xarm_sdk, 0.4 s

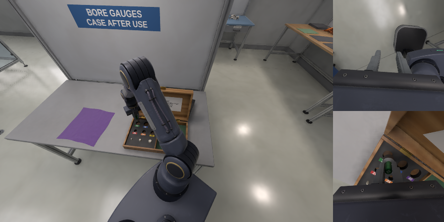R 497 -304 108, 0 1 -100, -33 -95 -1, 15. L 240 363 353, 0 0 -100, -1 -100 0, 36. Base. Head -51 51. Camera 20 -59 789, 39 -48 -78, -78 -63 0
right.set_servo_cartesian([496.6, -303.8, 108.3, -179.7, 0.0, -19.0])
right.set_gripper_position(119)
left.set_servo_cartesian([240.5, 363.0, 353.0, 180.0, 0.0, -0.3])
left.set_gripper_position(282)
base.move(0.0, 0.0, 0.0)
head.move(-50.9, 51.3)

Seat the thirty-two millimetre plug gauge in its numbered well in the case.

right.set_servo_cartesian([497.4, -301.0, 91.5, -179.7, 0.0, -19.0])
right.set_gripper_position(0)
base.move(0.1, 0.0, 0.0)
